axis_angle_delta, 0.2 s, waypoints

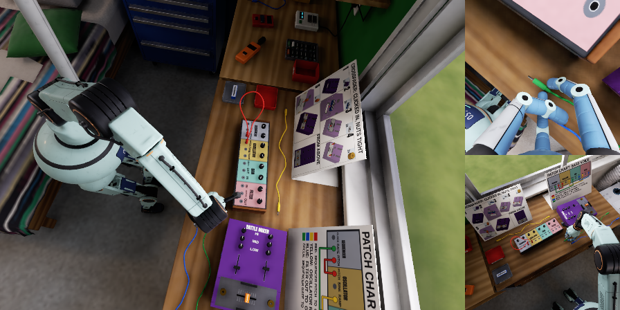R 439 -311 899, 5 34 -94, -16 -93 -34, 26, tips 0 28 102, 15 9 147, -14 9 147. Base. Camera 434 -517 1759, 10 42 -90, 99 -10 6

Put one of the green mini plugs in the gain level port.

position: 0.0 0.0 0.0; gripper: 2.4; index: -0.2 -0.1 0.0; middle: 0.2 -0.1 0.0
